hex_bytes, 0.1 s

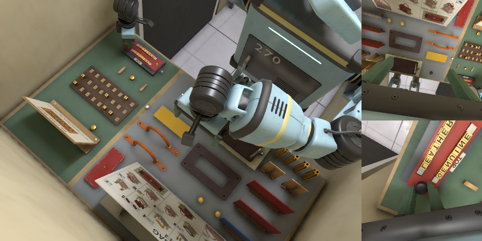R -119 1070 760, 0 100 -1, 6 -1 -100, 24. L 103 716 262, 0 100 0, -77 0 64, 110. Base. Camera 1115, 8 93 36, 100 -9 0

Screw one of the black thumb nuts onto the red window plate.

7FD7FA801802802AA3FFF800800800800800800000800800800
